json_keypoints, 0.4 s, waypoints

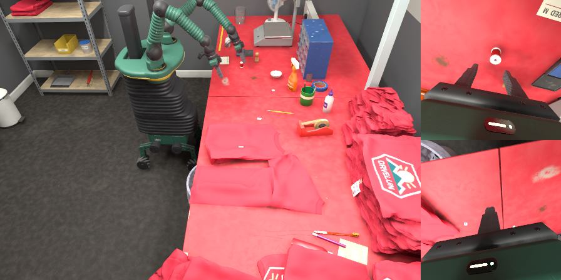R 499 -237 204, 34 3 -94, -9 100 0, 0. L 639 238 74, 38 2 -92, -7 100 0, 65. Base. Camera 672 -2013 1275, -11 73 -68, 99 11 -5
{"right": {"points": [457.7, -240.4, 316.9, 499.4, -246.5, 204.1, 497.7, -226.6, 204.1]}, "left": {"points": [593.2, 235.1, 184.9, 636.2, 280.3, 73.9, 642.1, 195.6, 74.2]}, "base": [0.0, 0.0, 0.000]}

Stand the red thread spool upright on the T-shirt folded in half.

{"right": {"points": [457.8, -239.1, 317.3, 499.8, -245.5, 204.6, 498.1, -225.6, 204.6]}, "left": {"points": [573.2, 240.0, 156.4, 615.4, 284.9, 45.1, 621.3, 200.2, 45.5]}, "base": [0.2, 0.6, 0.000]}
